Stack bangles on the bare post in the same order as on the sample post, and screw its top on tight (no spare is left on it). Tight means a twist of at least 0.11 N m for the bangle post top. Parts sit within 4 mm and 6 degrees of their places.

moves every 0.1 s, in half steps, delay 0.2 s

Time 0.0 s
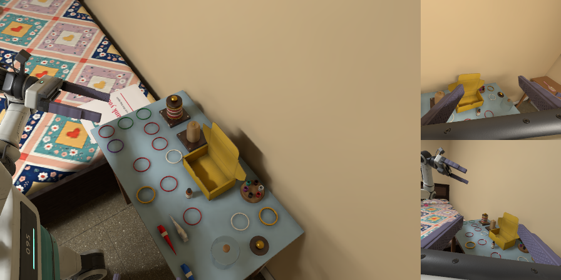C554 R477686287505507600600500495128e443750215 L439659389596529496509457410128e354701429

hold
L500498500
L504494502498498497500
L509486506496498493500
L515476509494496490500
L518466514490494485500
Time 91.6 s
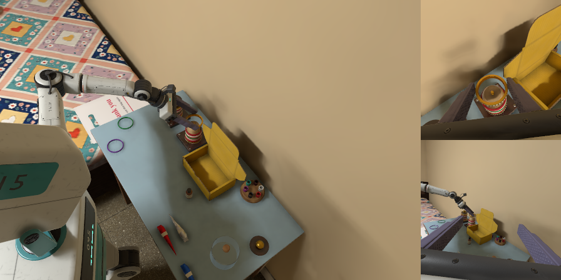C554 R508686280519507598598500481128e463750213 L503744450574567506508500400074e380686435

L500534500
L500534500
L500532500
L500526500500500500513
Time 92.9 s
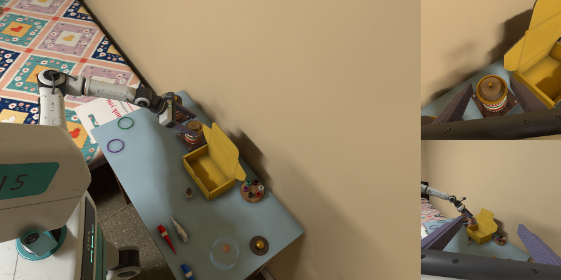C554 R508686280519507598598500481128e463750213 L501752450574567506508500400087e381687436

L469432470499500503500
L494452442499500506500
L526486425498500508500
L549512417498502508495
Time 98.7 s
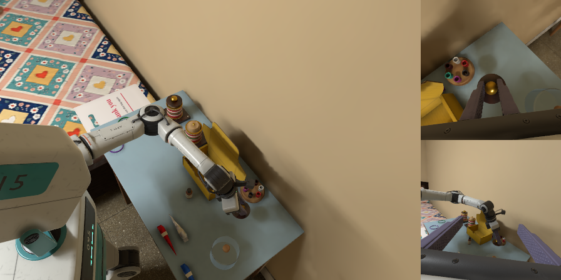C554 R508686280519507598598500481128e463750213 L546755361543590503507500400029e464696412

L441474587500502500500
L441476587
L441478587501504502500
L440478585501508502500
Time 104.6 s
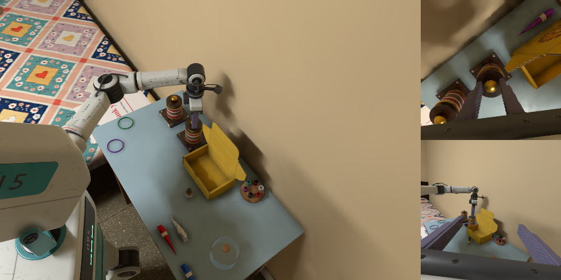C554 R508686280519507598598500481128e463749213 L500748449500600500518500402039e427689436

L500500500500406500500
L500500500500406500500
L500500500500404500500
L500500500500404500500
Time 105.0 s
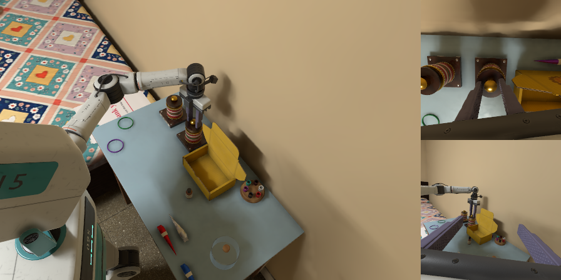C554 R508686280519507598598500481128e463749213 L500748449500600500577500436039e427690436

L498500501501406502500e498494501
L498500501501406502500
L500500500500406500500
L500500500500406500500
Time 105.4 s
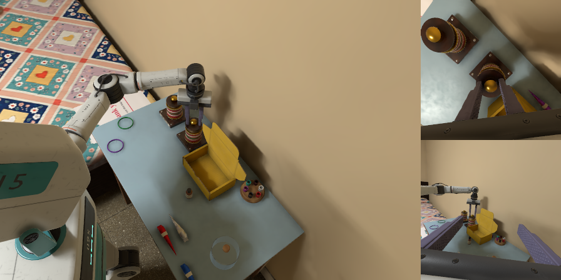C554 R508686280519507598598500481128e463749213 L500748450500600500600500503039e427689436

L500500500500406500500
L502500499500404500500
L500500500500406500500
L500500500500418500500
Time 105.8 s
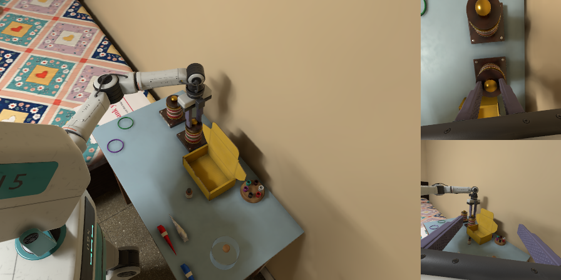C554 R508686280519507598598500481128e463749213 L500748449500600500573500568039e427690436

L500500500500434500500
L500500500500462500500
hold
hold
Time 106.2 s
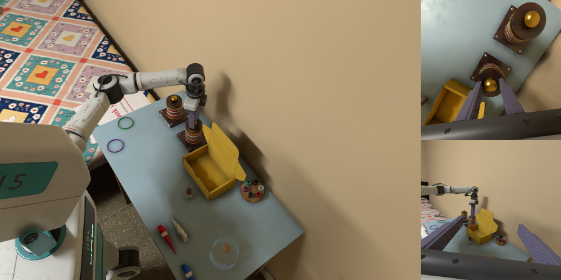C554 R508686280519507598598500481128e463749213 L500748449500600500525500597039e427690436

L500500500500500500484
hold
hold
hold
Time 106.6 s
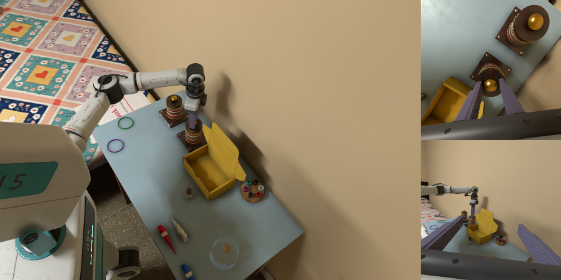C554 R508686280519507598598500481128e463749213 L500748449500600500523500597035e427690436

L500500500500506500500
L500500500500530500492
L500500500500558500500
L501500502500582500500
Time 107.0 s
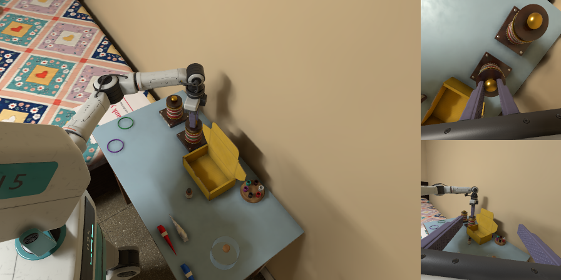C554 R508686280519507598598500481128e463749213 L500748449500600500528500596029e427690436

L501500502500596500500e501494502
L501500502500600500500
L501500502500602500500
L501500502500602500500
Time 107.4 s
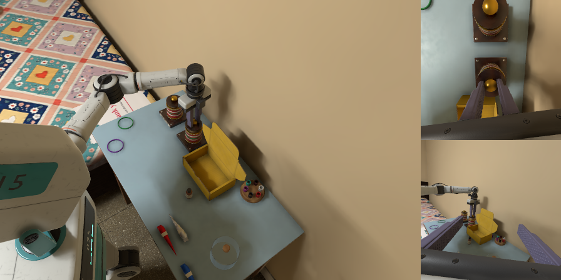C554 R508686280519507598598500481128e463750213 L500748449500600500580500560029e427690436

L501500502500602500500
L501500502500602500500
L501500502500602500500
L501500502500602500500
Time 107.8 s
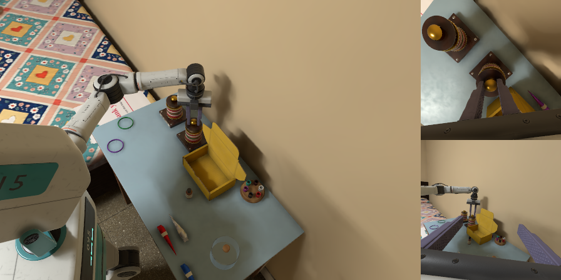C554 R508686280519507598598500481128e463750213 L500748449500600500599500487029e427690436

L501500502502602499500
Re500498500 L501500502502602499500e498492501
L503500501500602500500
L503500501500602500500
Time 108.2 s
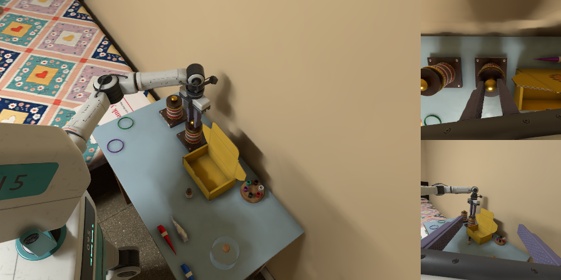C554 R508686280519507598598500481128e463750213 L500748449500600500561500421029e427690436

L503500501500602500500
L503500501499602498500
L503500501499602498500
L503500501500602500500
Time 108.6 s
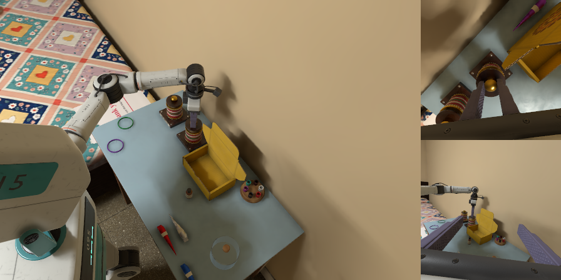C554 R508686280519507598598500481128e463750213 L500748449500600500488500401029e427689436

L503500501500602500500
L503500501500604500500
L503500501500604500500
L502500499500602500500
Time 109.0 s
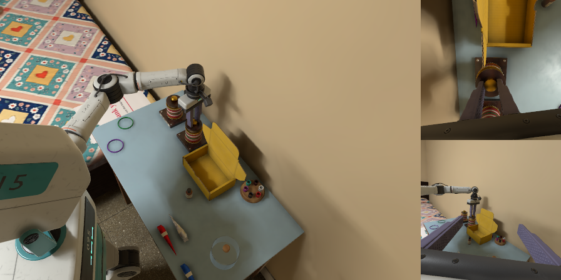C554 R508686280519507598598500481128e463750213 L500748450500600500421500438029e427689436

L502500499500602500500e501494502
L502500499498602501500
L502500499498602501500
L502500499500602500500
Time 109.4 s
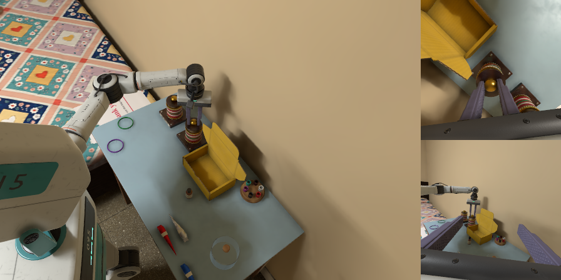C554 R508686280519507598598500481128e463750213 L500748450500600500401500512029e426689437

L502500499500600500500
L500500500500586500500
L500500500500568500500
L500500500500540500500
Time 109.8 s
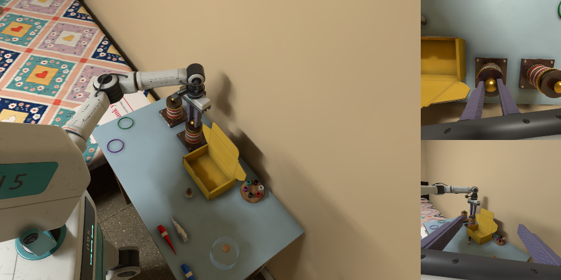C554 R508686280519507598598500481128e463750213 L500748450500600500436500577029e427689436

hold
hold
hold
hold
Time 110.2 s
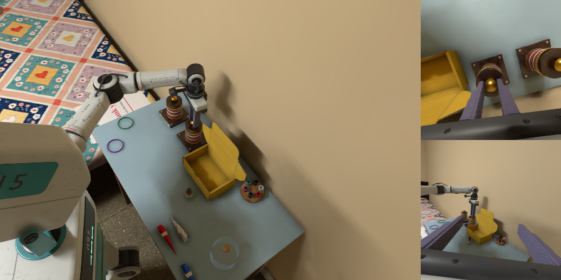C554 R508686280519507598598500481128e463750213 L500748450500600500456500590029e427689436

hold
hold
hold
L498500501500500500510
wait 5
L502500499500492500500
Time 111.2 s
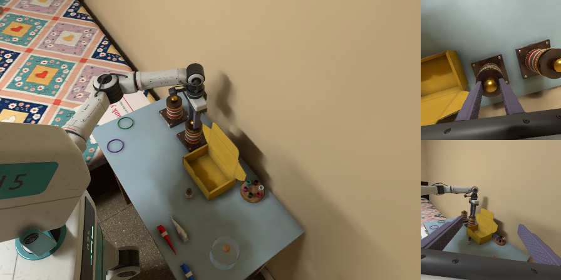C554 R508686280519507598598500481128e463750213 L500748450500600500456500590039e427689436

L502500499500476500500
L500500500500450500500
L500500500500420500500
L500500500500402500500e497496502
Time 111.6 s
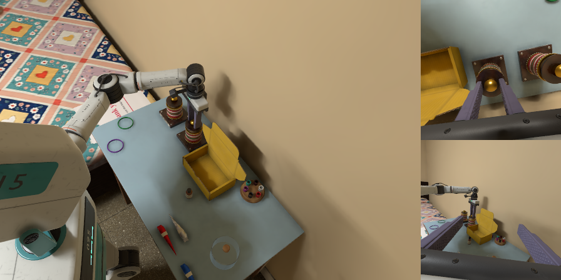C554 R508686280519507598598500481128e463750213 L500748450500600500445500583039e427689436

L500500500500396500500
L500500500500394500500
L500500500500394500500
L500500500500394500500
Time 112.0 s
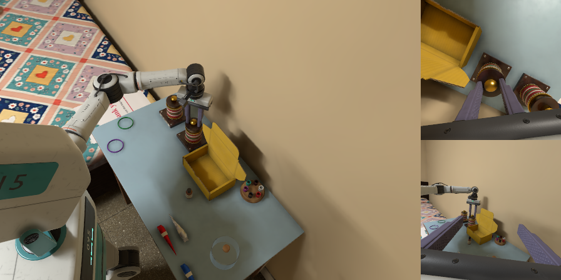C554 R508686280519507598598500481128e463750213 L500748450500600500403500524039e427689436

L500500500500394500500
L500500500500394500500
L500500500500394500500
L500500500500396500500e497494502
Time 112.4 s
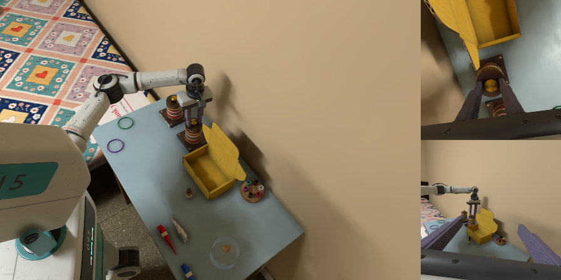C554 R508686280519507598598500481128e463750213 L500748450500600500416500446039e427689436

L500500500500396500500
L500500500500394500500
L500500500500394500500
L500500500500394500500
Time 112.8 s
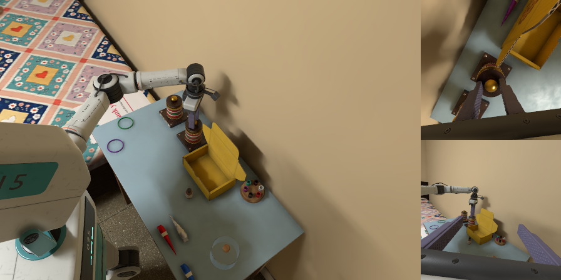C554 R508686280519507598598500481128e463750213 L500748450500600500480500402039e427689436

L500500500500394500500
L500500500500394500500
L500500500500394500500
L500500500501394502500
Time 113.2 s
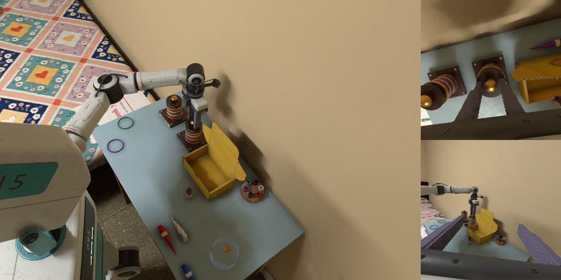C554 R508686280519507598598500481128e463750213 L500748450500600499557500418039e427690436

L500500500501394502500e498494501
L500500500500396500500
L500498500500396500500
L500500500500394500500
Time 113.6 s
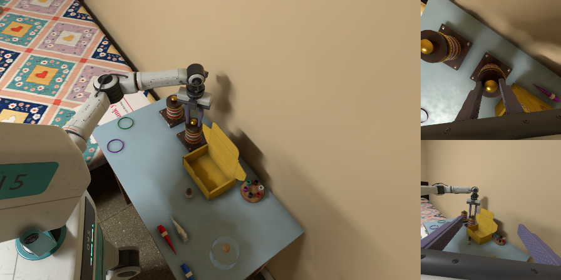C554 R508686280519507598598500481128e463750213 L500748450500600500599500485039e427689436

L500502500500394500500
L500502500500404500500
L500500500500420500500
L500498500500446500500
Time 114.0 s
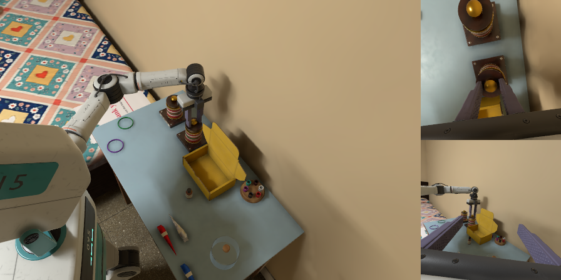C554 R508686280519507598598500481128e463750213 L500749450500600500580500560039e427690436

L500500500500476500500
hold
L500500500
L500500500500500500484
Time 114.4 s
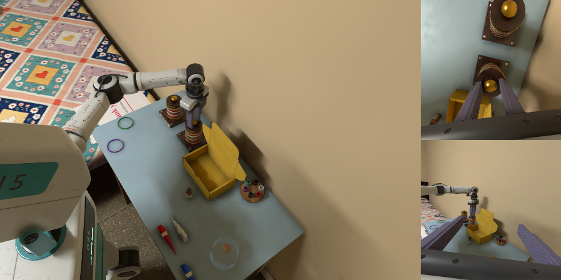C554 R508686280519507598598500481128e463750213 L500749450500600500556500583039e427690436

hold
hold
hold
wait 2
L500500500500516500500
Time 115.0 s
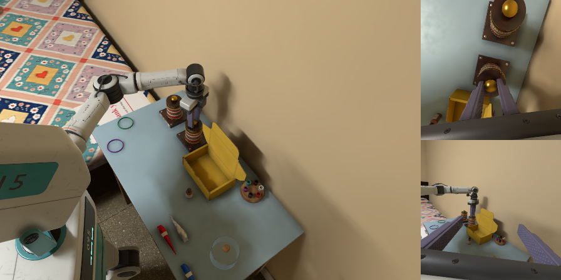C554 R508686280519507598598500481128e463750213 L500749449500600500556500583029e427690436

L500500500500546500492
L500500500500572500500
L500500500500590500500
L500500500500600500500
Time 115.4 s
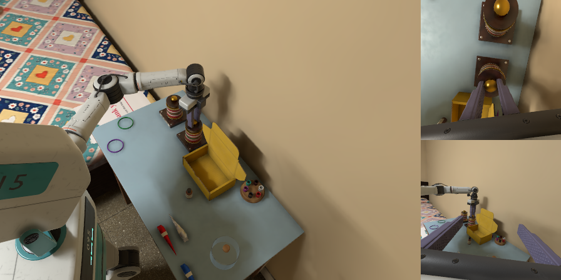C554 R508686280519507598598500481128e463750213 L500749449500600500569500573029e427690436

L500500500500602500500e498494501
L500500500500602500500
L500500500500602500500
L501500502500602500500
